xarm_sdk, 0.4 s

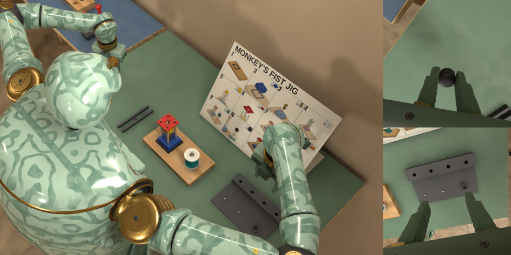R 399 -323 197, -1 1 -100, -2 -100 -1, 52. L 394 400 69, -1 -1 -100, 49 -87 0, 24. Base. Camera -84 -532 1158, 39 41 -83, 73 -68 1
right.set_servo_cartesian([399.2, -323.3, 197.0, -179.3, 0.6, -1.0])
right.set_gripper_position(403)
left.set_servo_cartesian([393.6, 400.3, 69.5, 179.9, 0.5, 29.2])
left.set_gripper_position(182)
base.move(0.0, 0.0, 0.0)

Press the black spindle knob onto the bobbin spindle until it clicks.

right.set_servo_cartesian([399.4, -323.3, 196.9, -179.3, 0.6, -1.0])
left.set_servo_cartesian([392.6, 388.5, 137.1, 180.1, 0.8, 29.2])
left.set_gripper_position(0)
